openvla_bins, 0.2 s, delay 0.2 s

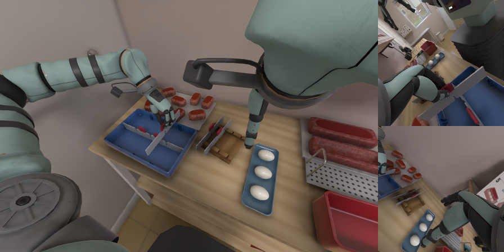R 114 -9 256, 6 67 74, 43 -68 59, 81, tips 13 -10 103, 18 89 104, 3 90 105. L -83 -7 491, 1 74 67, -87 -32 37, 2, tips 12 -32 104, 17 -46 105, 4 -46 105. Base. Head 26 41. Camera 492, -6 -67 -74

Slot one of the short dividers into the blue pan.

128 128 128 128 128 128 255 128 128 128 128 128 128 128 128 128 128 130 131 128 128 128 0 128 128 128 128 128 128 128 128 128 128 128 128 128 128
